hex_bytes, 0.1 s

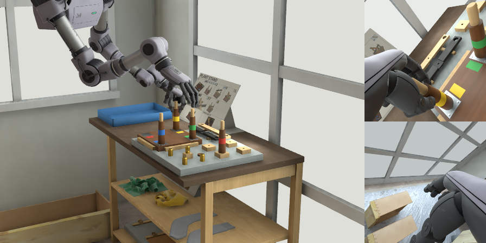R -7 481 2013, 0 100 0, 93 0 -36, 96, tips 15 -12 123, 26 105 124, 5 106 125, -16 106 122, -40 102 103. L -35 708 2788, 0 100 1, -99 0 -10, 20, tips 15 -29 124, 22 -65 125, 5 -64 125, -12 -41 57, -27 -39 52. Base. Camera 1716, 0 27 96, 100 0 0

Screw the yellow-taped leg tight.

8008008008008008000008008008008008008008008008008008008008008008008008008007F98049A7F11800800800800800800800800800800800800800800800800800800
